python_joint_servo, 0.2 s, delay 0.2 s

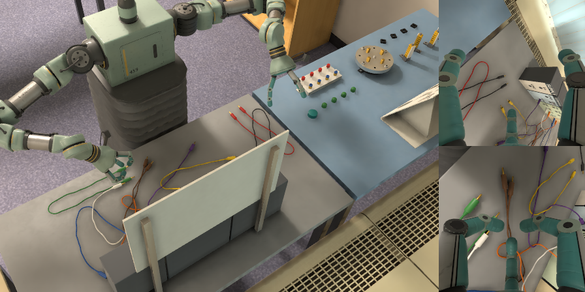R joints 46 79 -60 133 109 -59 46, 351 -228 934, 16 60 -78, 94 15 31, 26, tips 0 -21 133, 18 11 132, -18 10 132. L joints 83 82 -71 127 87 -75 -115, 509 380 1099, 73 -9 -67, 67 -7 74, 142, tips 0 82 147, 71 -41 147, -71 -41 147. Torso joints 380. Base. Camera 1300 -538 2317, -49 37 -79, 57 82 3
right.servo_j([0.808, 1.387, -1.054, 2.325, 1.901, -1.026, 0.802])
right.gripper.move(0.026)
right.move_thumb(0.000, -0.021, 0.133)
right.move_index(0.018, 0.011, 0.132)
right.move_middle(-0.018, 0.010, 0.132)
left.servo_j([1.454, 1.428, -1.233, 2.216, 1.516, -1.313, -2.002])
left.gripper.move(0.142)
left.move_thumb(0.000, 0.082, 0.147)
left.move_index(0.071, -0.041, 0.147)
left.move_middle(-0.071, -0.041, 0.147)
torso.move(0.380)
base.move(0.000, 0.000, 0.000)

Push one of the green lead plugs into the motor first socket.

right.servo_j([0.756, 1.336, -1.097, 2.249, 1.947, -1.111, 0.586])
right.move_index(0.018, 0.010, 0.132)
right.move_middle(-0.019, 0.010, 0.132)
